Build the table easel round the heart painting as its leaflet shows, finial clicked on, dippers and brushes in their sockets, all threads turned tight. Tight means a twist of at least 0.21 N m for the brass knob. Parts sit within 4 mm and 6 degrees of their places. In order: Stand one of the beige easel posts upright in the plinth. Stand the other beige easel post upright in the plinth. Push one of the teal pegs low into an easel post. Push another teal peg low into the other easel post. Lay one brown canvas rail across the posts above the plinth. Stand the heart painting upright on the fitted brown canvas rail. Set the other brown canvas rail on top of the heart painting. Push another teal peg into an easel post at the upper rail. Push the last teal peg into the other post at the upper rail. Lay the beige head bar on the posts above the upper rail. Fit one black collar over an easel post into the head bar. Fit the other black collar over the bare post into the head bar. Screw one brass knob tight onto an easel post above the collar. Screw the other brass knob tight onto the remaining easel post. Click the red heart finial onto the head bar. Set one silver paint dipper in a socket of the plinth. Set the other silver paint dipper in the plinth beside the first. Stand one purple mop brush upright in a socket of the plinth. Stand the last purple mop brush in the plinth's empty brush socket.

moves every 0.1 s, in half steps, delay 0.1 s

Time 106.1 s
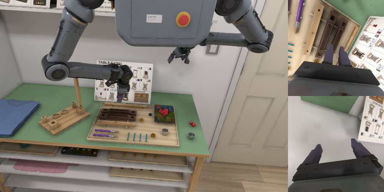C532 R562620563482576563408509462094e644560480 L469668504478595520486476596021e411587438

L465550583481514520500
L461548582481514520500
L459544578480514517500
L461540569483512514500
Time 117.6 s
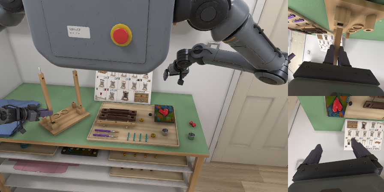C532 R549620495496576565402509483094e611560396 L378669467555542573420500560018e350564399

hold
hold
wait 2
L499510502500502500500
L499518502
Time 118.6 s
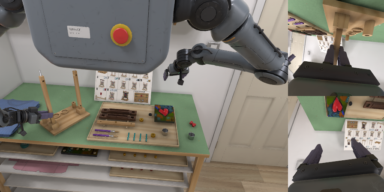C532 R549620494496576565402509483094e611560396 L378673467555542572421500561018e353568399

hold
L500508500
L500518500
L500526500
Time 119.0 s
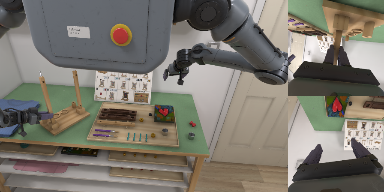C532 R549620494496576565402509483094e611560396 L378674467555542572421500561018e354569399

L500528500
L500526500
L500522500499500502514
L500514500
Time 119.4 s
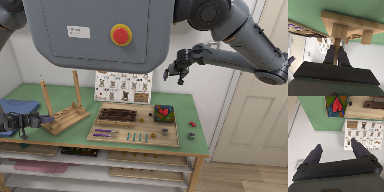C532 R549620494496576565402509483094e611560396 L378680467555542572421500561018e360576399

hold
hold
hold
hold
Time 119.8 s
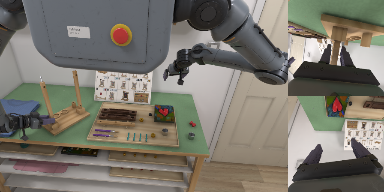C532 R549620495496576565402509483094e611560396 L378681467555542572421500561032e362577399

hold
hold
hold
hold
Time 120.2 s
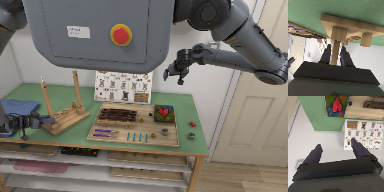C532 R549620495496576565402509483094e611560396 L378681467555542572421500561032e361577399

hold
hold
L491492490
L479484475
L466474453497498500500
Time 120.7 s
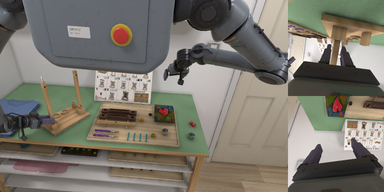C532 R549619495496576565402509483094e611560396 L376680465555542572421500561032e361577399

L466466441494498501486
L490462443485496503500e436424499
L521462450475494505500
L551464464472492505500
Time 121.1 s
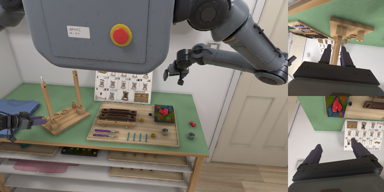C532 R549620494496576565402509483094e611560396 L373672453552550569419504558031e350565395

L583474475471494507500
L604480490472494505500
L609482500474492507500
L608488504475492508500
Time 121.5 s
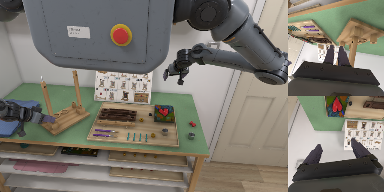C532 R549620495496576565402509483094e611560396 L391667449545567560415511551018e341548400

L609492507476492506500
L609494510476492506500
L606496513476492506500
L605500515476490506500e529550524
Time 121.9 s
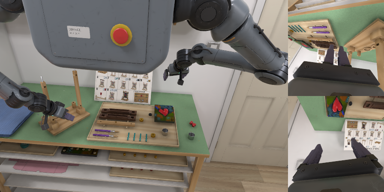C532 R549620494496576565402509483094e611560396 L415665451537579549411515543018e342551403

L605502515477490509500e540560530
L605504515478490511500
L605508515477490509500
L605510515477490509500
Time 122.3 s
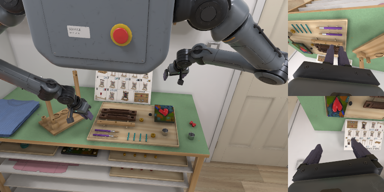C532 R549620495496576565402509483094e611560396 L439666453528589537407515533018e351564409

L602512518478490511500
L604516516478488511500
L602520518478488511500
L601528516477488512500
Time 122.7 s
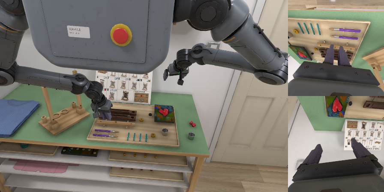C532 R549620495496576565402509483094e611560396 L462669457518595524403513523018e371582415

L597536515479488513500
L588548510477488515500e644538521
L573560509477486515500e635518529
L552556507481488513500
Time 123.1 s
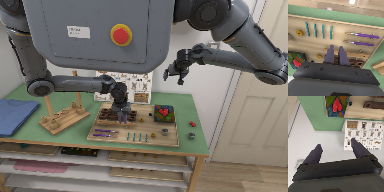C532 R549620494496576565402509483094e611560396 L482678461506599508401505511018e402595418

L527544502487492510500
L508526499493496505500
L502510501
hold
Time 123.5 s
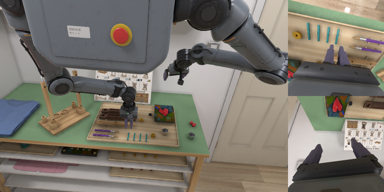C532 R549620495496576565402509483094e611560396 L488687461500600500400500506018e419595423

hold
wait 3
L500516500
L500532500
L502540501
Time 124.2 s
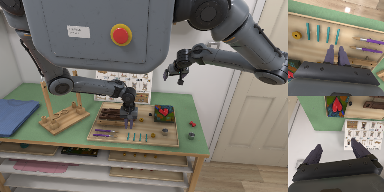C532 R549620495496576565402509483094e611560396 L488688461500600500400500506018e420595423

L502544501
L500540500
L500528500
L499514502
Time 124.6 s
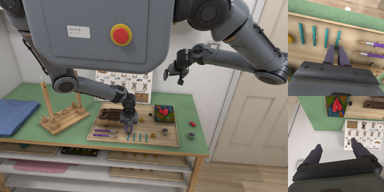C532 R549620494496576565402509483094e611560396 L488698461500600500400500506018e424594425

hold
hold
L500500500500500500482
hold
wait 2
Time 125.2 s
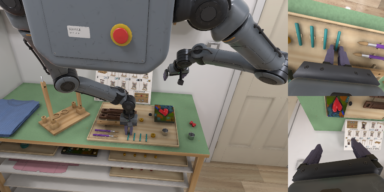C532 R549620495496576565402509483094e611560396 L488699461500600500400500506018e425593426

hold
hold
hold
hold
L500484500
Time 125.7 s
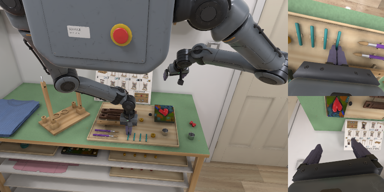C532 R549620495496576565402509483094e611560396 L488699462500600500400500506007e425593426

L500466500
L497444500500504500500
L496428499501510498500e461506488
L488430498505520497500
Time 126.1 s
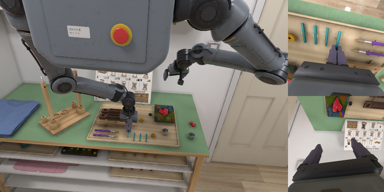C532 R549620494496576565402509483094e611560396 L488692461500600500400500507007e421594424

L483442499509528495500
L475454495509532495500
L470460493511534496500
L461466494512534495500
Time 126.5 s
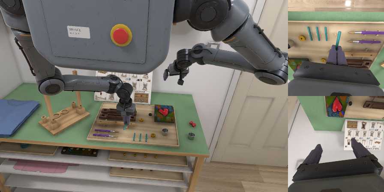C532 R549620494496576565402509483094e611560396 L484678461505600506404503527007e409595422

L455470491512534495500
L450474492513534497500
L450478492514534499500
L446482489514534499500
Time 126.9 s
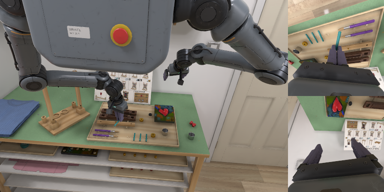C532 R549620494496576565402509483094e611560396 L475671459510598514414502551007e392591423

L443484487514534499500e418452517
L442486488514532499500e419446516
L441488490514532499500
L439492489516532500500
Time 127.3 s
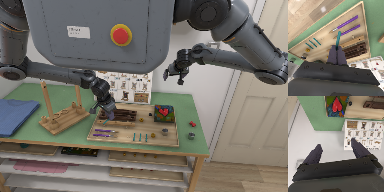C532 R549619495496576565402509483094e611560396 L462667457516596522430495571007e374580426

L438492490517532501500
L440494491517532501500
L438498493517532501500
L438500490519532503500
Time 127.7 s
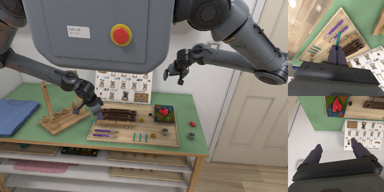C532 R549620494496576565402509483094e611560396 L449665454521593529450485585007e360569425

L435500490520530504500
L437502492520530504500
L438506493520530504500
L438508493519530505500
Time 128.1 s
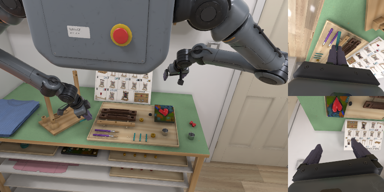C532 R549620494496576565402509483094e611560396 L434665452527589536472471592007e350559421

L438508493520530507500
L439512496520528507500
L440514497520528507500
L442516498522528508500
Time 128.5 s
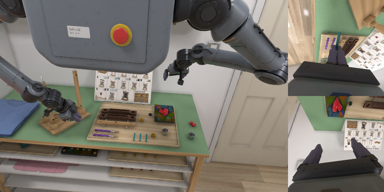C532 R549620494496576565402509483094e611560396 L421667451532585543495457590007e345553416

L443518500522528508500e495494496
L445522501522526508500
L448524506524526509500
L453528503522526511500
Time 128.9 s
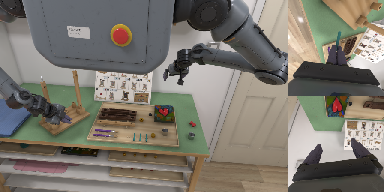C532 R549620494496576565402509483094e611560396 L408671451537579549516442580007e344551415

L455530507522524511500
L459532512522522511500
L464532515521520509500
L470522517513514506500
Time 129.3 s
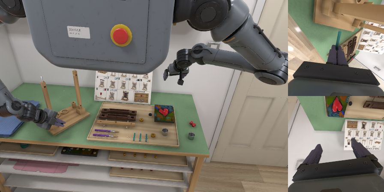C532 R549620495496576565402509483094e611560396 L397678453541573555536432564007e346556414

L474512515507508504500
L485504508
hold
L500500500
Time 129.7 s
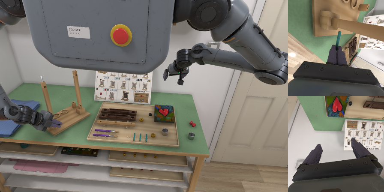C532 R549620495496576565402509483094e611560396 L392681456544570557542428556007e348559414

hold
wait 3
L492500506500498500500
L487502510
L485502511
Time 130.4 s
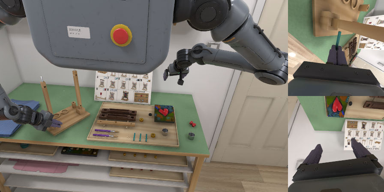C532 R549620494496576565402509483094e611560396 L392681456543570557542429556007e348559414

L490500509
L492498506
hold
hold
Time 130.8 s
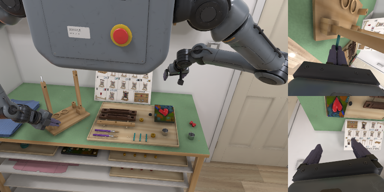C532 R549620495496576565402509483094e611560396 L389682458543570557542429556007e348559414

hold
hold
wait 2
L493500505
L485500511
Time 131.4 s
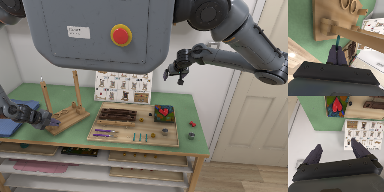C532 R549620494496576565402509483094e611560396 L389682458543570557542429556007e348558414

L479500516
L479500516
L480500515
L484500513500498500510
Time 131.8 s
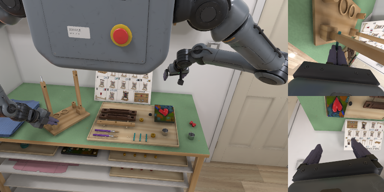C532 R549620495496576565402509483094e611560396 L385682461543570557542428556007e348558415

L491500508500500500509
L497500503500500500500
L500500500
hold
